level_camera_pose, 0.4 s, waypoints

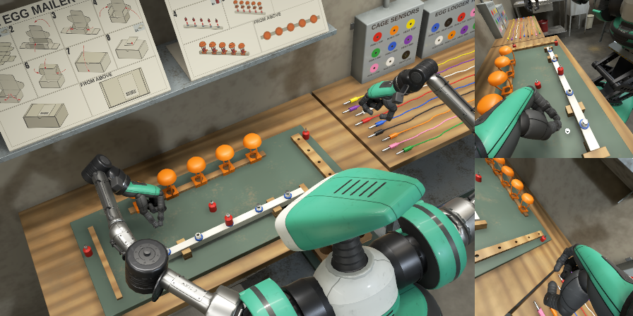R 308 1123 1236, -1 100 0, -80 -1 60, 10, tips 17 30 106, 18 65 108, 6 44 74, -10 40 66, -21 39 60. L -321 1197 951, 18 87 -45, -85 -9 -51, 0, tips 15 -40 124, 17 -52 126, 6 -44 69, -10 -41 61, -21 -40 55. Base. Camera 1306, -6 71 70, 100 9 0
R577781559499600500420499560010t500500500i500500500m500500500r500500500l500500500 L420799488518587455415491449000t500500500i500500500m500500500r500500500l500500500 B500500500

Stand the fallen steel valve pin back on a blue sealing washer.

Ri501499500r500500499 L420799488518587455415491449016t499524503i498477503m500500502r500500501
